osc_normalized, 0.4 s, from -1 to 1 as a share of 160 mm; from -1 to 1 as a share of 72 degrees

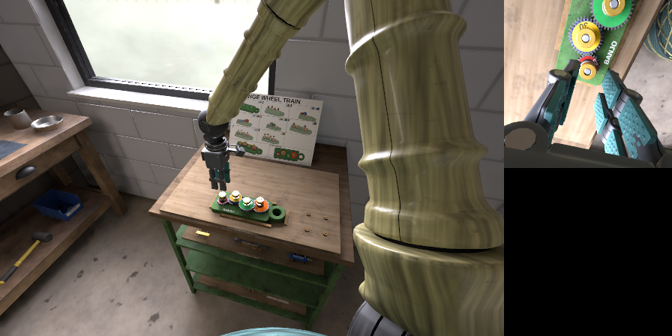R 670 -225 143, 0 0 -100, -73 68 0, 29. Base. Head -29 40. Camera 125 -42 675, 67 -38 -64, -49 -87 0

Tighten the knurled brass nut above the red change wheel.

[0.002, -0.002, 0.445, -0.001, 0.005, 0.377, 0.48, 0.000, 0.000, 0.000, 0.000, 0.000]
